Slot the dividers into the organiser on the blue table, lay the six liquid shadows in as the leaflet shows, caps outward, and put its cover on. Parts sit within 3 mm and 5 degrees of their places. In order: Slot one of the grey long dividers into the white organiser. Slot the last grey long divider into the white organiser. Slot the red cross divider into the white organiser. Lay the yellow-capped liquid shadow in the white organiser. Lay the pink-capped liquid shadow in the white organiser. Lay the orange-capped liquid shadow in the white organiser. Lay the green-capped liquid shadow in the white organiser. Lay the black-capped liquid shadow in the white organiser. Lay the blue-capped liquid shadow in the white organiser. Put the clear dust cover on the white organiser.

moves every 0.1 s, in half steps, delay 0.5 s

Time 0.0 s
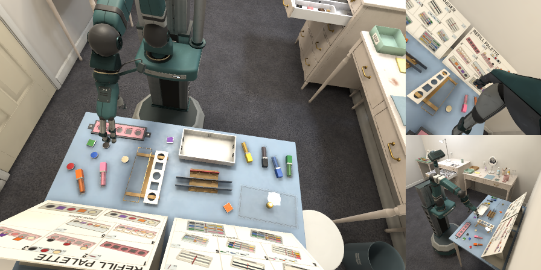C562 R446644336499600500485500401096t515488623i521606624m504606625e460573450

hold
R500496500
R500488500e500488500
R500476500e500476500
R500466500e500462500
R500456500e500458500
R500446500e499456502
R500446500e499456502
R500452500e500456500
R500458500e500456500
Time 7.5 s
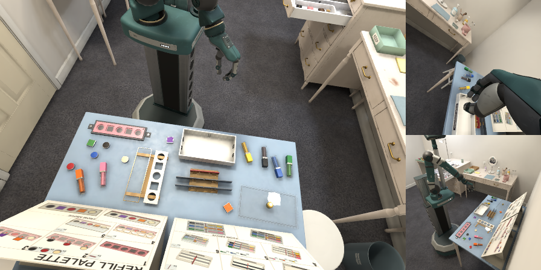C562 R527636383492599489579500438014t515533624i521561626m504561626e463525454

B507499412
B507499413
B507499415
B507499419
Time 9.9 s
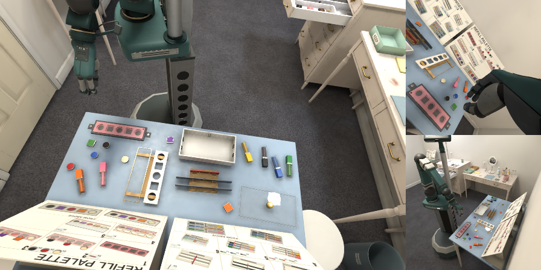C562 R426636363486599500496500400014t515533624i521561626m504561626e445525457

B431502465
B428502464
B425503462
B424503462
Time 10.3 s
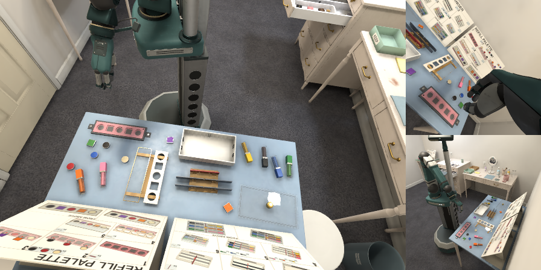C562 R436636369486599501490500400014t515533624i521561626m504561626e463525462

B424503463
B425502463
B427502463
B430502464
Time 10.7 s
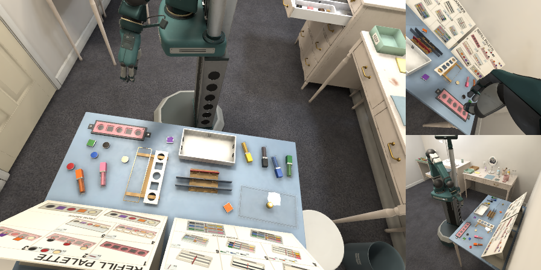C562 R455636378487599502480500402014t515533624i521561626m504561626e490525467

B435502466
B439502469
B444502472
B451502475
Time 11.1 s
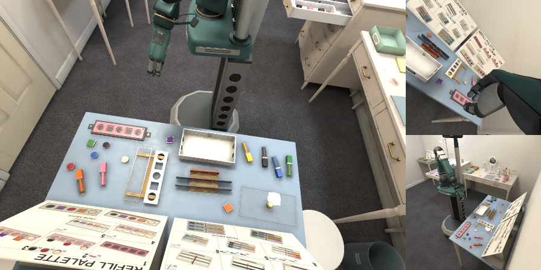C562 R476636386487599504469500405014t515533624i521561626m504561626e520525470

B458501480
B466501484
R498500499 B473501488
B482501491
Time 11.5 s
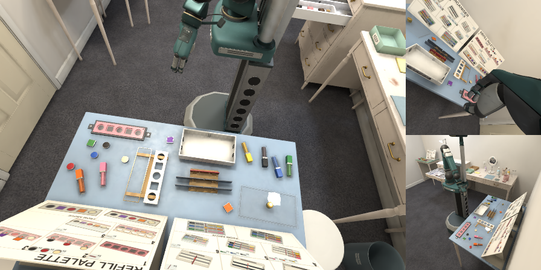C562 R495636390487599505460500408014t515533624i521561626m504561626e547525470

B490500496
hold
hold
R500502496 B500500500
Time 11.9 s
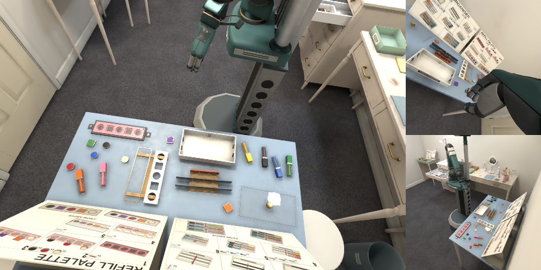C562 R508636392487599506454500411014t515533624i521561626m504561626e564525469

R502508474500494500500
R505516445500490500500
R508526417500486500500
R510532400500482500500
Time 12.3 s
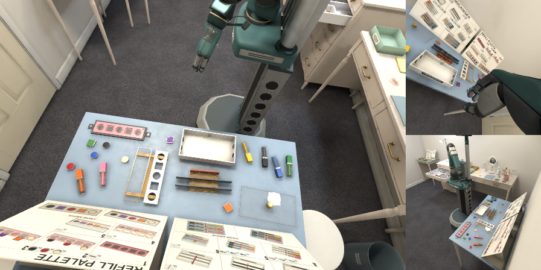C562 R511636392488599506453500412014t515533624i521561626m504561626e569525468

R514536391499482502500
R514534388499482502500
R514534388499484502500
R514534388499486502500
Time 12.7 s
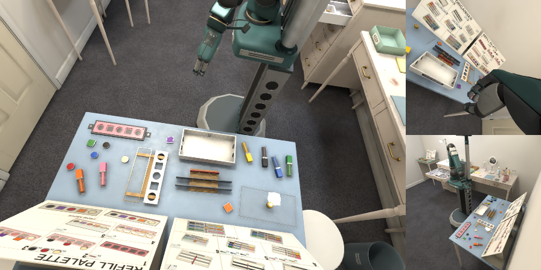C562 R512637389487599506455500411014t515533624i521561626m504561626e566525464

R515534389499486502500
R516534387499486502500
R515536389497488501500
R514534388497490501500
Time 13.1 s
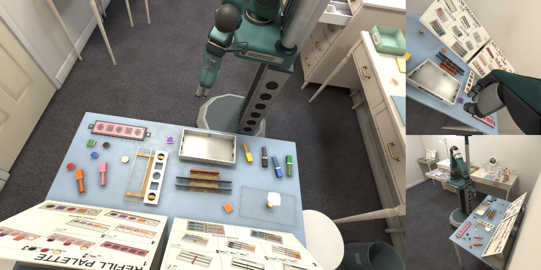C562 R513644366486599505467500406014t515532624i521561626m504561626e558530447

R514534388499490502500
R514534388499490502500
R513534394497490501500
R512530401497492501500
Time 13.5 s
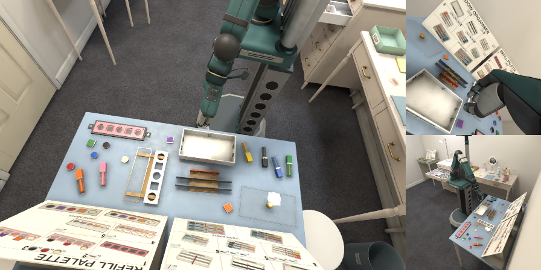C562 R514650346485599504476501403014t515532624i521561626m504561626e553540430

R510526413497494501500
R508520430497494501500
R507514450
R505508467
